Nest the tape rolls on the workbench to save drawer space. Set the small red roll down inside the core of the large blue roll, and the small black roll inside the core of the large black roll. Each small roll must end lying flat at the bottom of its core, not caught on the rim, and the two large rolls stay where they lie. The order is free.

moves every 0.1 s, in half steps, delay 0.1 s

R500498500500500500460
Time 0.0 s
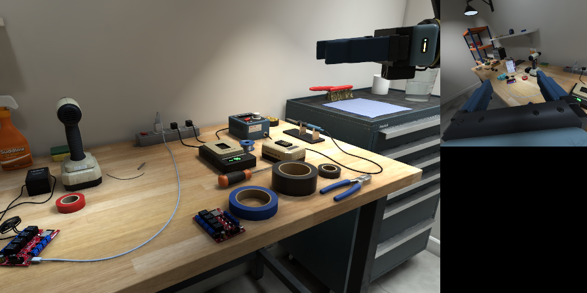C522 R535511367402507517517502598094e601450262

R493500502500500500460
R483506503500500497460
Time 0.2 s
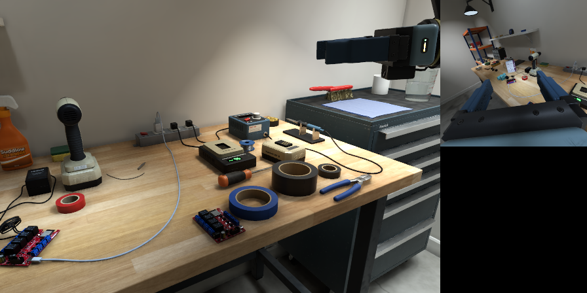C522 R535511367402507517517502598094e601450262

R464516510500498492500
R445528517498498487460
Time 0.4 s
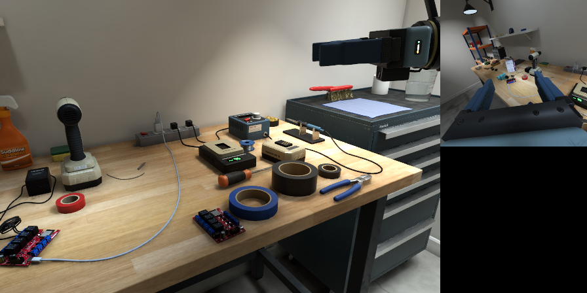C522 R532513368402509517517502598081e601449263

R426536524498498484460
R415542527499498483460
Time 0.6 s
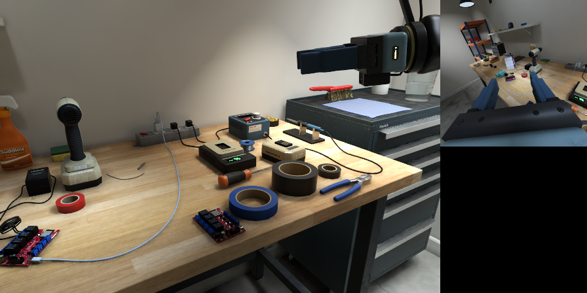C522 R528515370402512516516502599067e600449267

R408546528498498482460
R406548530498498482460
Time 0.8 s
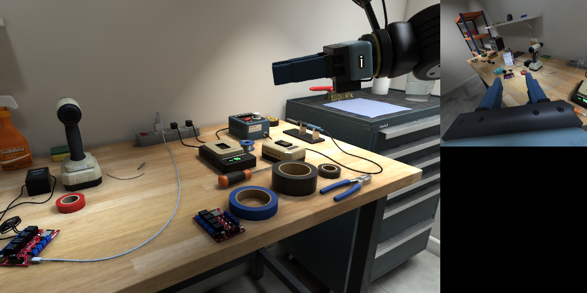C522 R516521373403520515515501599045e599449273

R406546530499498480460
R406548530499498480500
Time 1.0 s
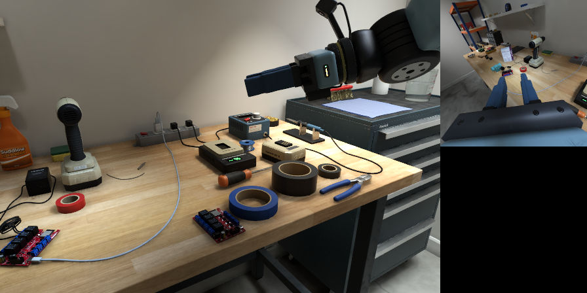C522 R506526377405527514514501599027e596449280

R408546528499498480500
R408548531498498479500
